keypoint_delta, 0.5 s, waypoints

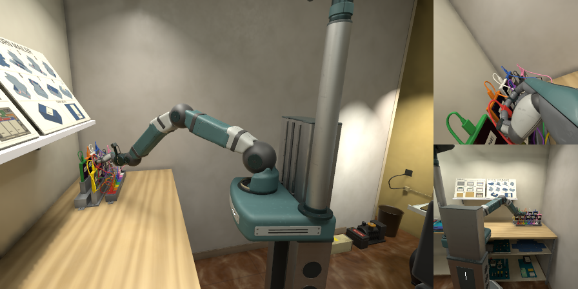R -611 319 1040, -94 26 -20, -20 0 98, 0, tips 17 36 107, 18 58 109, 6 44 65. Base. Camera 501, 1 20 98, 100 -3 0

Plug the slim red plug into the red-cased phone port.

R506500502501500496499500504t501505498i501496498m500500500 B500500500
